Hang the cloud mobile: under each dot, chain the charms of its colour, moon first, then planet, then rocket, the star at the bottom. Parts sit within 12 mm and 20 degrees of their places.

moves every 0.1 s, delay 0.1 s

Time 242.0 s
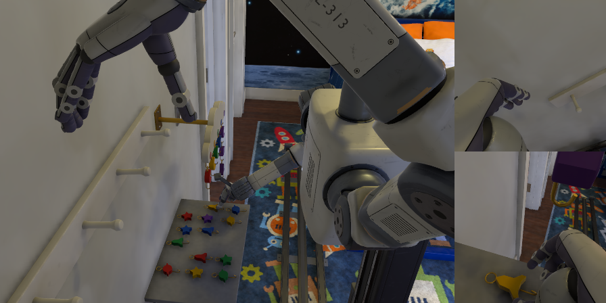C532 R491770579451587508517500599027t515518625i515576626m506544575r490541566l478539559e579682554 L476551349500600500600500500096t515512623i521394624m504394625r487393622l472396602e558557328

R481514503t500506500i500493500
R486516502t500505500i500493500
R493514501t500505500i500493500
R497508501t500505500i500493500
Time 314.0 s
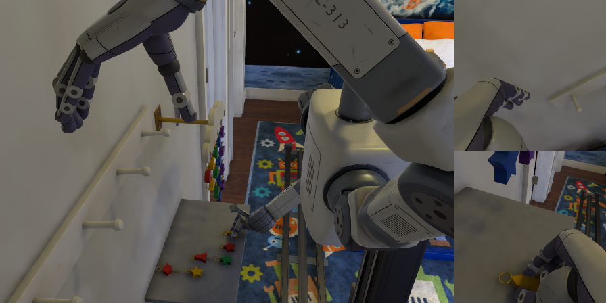C532 R505776543450587504509500600006t515531625i516561626m506543574r490540566l479539560e591690538 L476551349500600500600500500096t515512623i521394624m504394625r487393622l472396602e558557328

R504486499t500510497i501490496m501500497r500500497l501500497
R505474496501500505500t501512497i502489497e513489508
R504465492501500512500m500500497r500500497l501501497e519487505
R504462487502501519500i502490497m500500497r500500497l501501497e523488499
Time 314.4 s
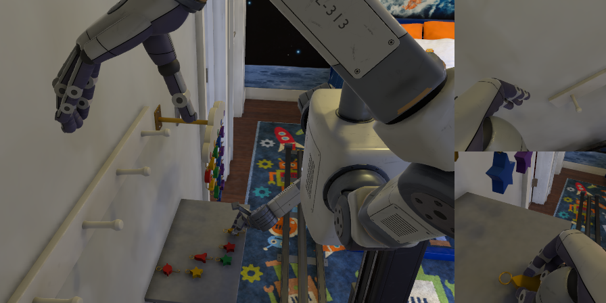C532 R506771542448585505509500600005t515532624i516559625m507543572r490540563l479539557e593688539 L476551349500600500600500500096t515512623i521394624m504394625r487393622l472396602e558557328

R502464486503501521500i501489496m500500497
R500467486503501522500m500500497r500500497l500500498
R499469486503501522500m500500497r500500497l500500498
R499470486502501522500
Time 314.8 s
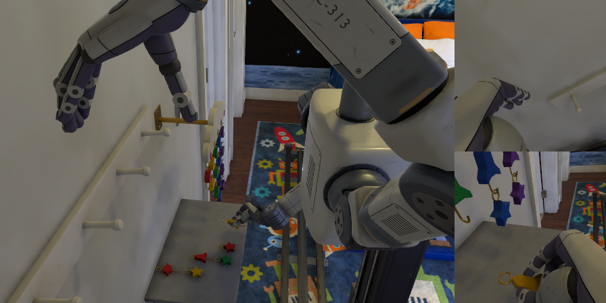C532 R506757537429570508510499599005t515532624i516559625m507544569r490540560l479540554e601684538 L476551349500600500600500500096t515512623i521394624m504394625r487393622l472396602e558557328

R499471486502500522500m500500497r500501498l500501498
R499471486503500522500
R498471486503501522500m500500497
R498470486503501521500m500501498r499501499l500501499e502503493
